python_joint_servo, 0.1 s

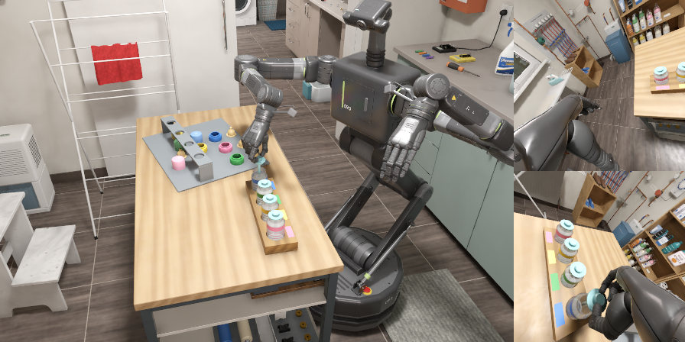R joints 97 35 -90 111 -116 72 -120, 483 -60 155, -5 -2 -100, 94 35 -5, 10, tips 18 29 107, 18 64 108, 7 44 66, -10 42 59, -22 40 54. L joints 96 88 -53 125 85 -99 48, 350 396 317, 0 0 -100, -97 -25 0, 96, tips 15 12 123, 21 -106 124, 4 -106 125, -13 -107 122, -28 -104 102. Torso joints 274. Base. Camera 1201 979 950, -47 -69 -55, -82 57 -2
right.servo_j([1.687, 0.616, -1.570, 1.936, -2.020, 1.258, -2.097])
right.gripper.move(0.010)
right.move_thumb(0.018, 0.029, 0.107)
right.move_index(0.018, 0.064, 0.108)
right.move_middle(0.007, 0.044, 0.066)
right.move_ring(-0.010, 0.042, 0.059)
right.move_little(-0.022, 0.040, 0.054)
left.servo_j([1.683, 1.536, -0.925, 2.189, 1.476, -1.727, 0.834])
left.gripper.move(0.096)
left.move_thumb(0.015, 0.012, 0.123)
left.move_index(0.021, -0.106, 0.124)
left.move_middle(0.004, -0.106, 0.125)
left.move_ring(-0.013, -0.107, 0.122)
left.move_little(-0.028, -0.104, 0.102)
torso.move(0.274)
base.move(0.000, 0.000, 0.000)

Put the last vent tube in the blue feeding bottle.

right.servo_j([1.642, 0.615, -1.600, 1.931, -2.069, 1.225, -2.082])
right.gripper.move(0.007)
right.move_thumb(0.017, 0.031, 0.105)
right.move_index(0.018, 0.060, 0.106)
left.servo_j([1.685, 1.535, -0.923, 2.188, 1.478, -1.730, 0.834])
